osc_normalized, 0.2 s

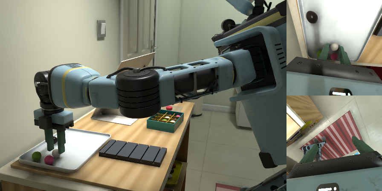R 402 -459 215, -1 -1 -100, 0 -100 1, 110. L 502 587 46, -1 0 -100, -96 -27 1, 32. Base. Camera -160 991 423, 60 -75 -27, -78 -63 2

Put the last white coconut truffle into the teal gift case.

[0.000, 0.000, 0.000, 0.000, 0.000, 0.000, -1.00, 0.001, 0.000, -0.009, 0.000, 0.000, 0.000, 0.41, 0.000, 0.000, 0.000]
